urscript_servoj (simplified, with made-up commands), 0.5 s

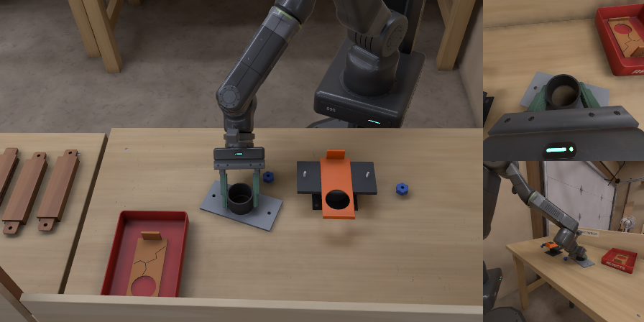R joints 21 41 84 68 36 83, 654 -122 26, 70 32 -64, 41 -91 0, 57. Torso joints 331. Base. Camera 1215 213 972, -55 -31 -78, -43 90 -6
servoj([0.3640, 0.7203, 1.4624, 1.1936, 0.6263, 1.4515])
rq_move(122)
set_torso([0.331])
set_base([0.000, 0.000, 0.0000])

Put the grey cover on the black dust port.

servoj([0.3318, 0.5766, 1.4723, 1.0473, 0.7017, 1.6212])
rq_move(145)
set_base([0.000, 0.000, 0.0004])
